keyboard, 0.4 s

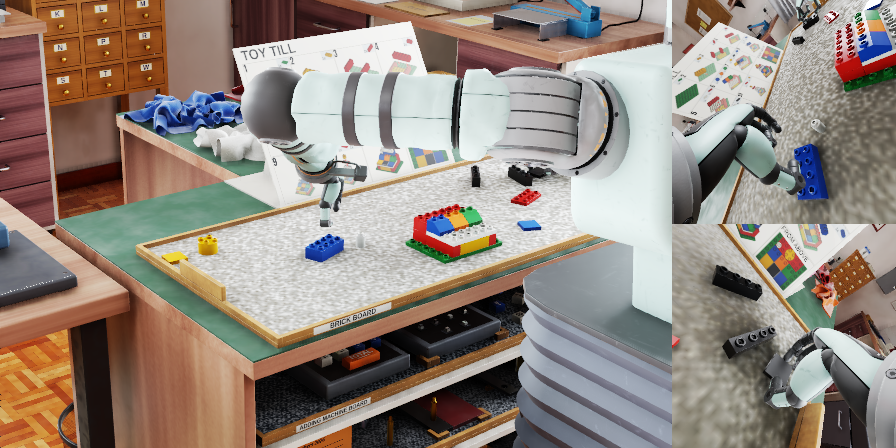R 397 710 2039, 0 100 -1, -67 1 74, 16, tips 14 18 91, 14 58 91, 5 37 58. L 2 663 1666, 2 100 5, -19 6 -98, 29, tips 12 -11 91, 13 -68 91, 5 -36 62. Camera 723, 0 37 93, 100 -1 0

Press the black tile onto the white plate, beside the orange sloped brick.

R> r27 s2 x15 middle 0 0 -3 L> a95 f9 s20 k2 q16 x1
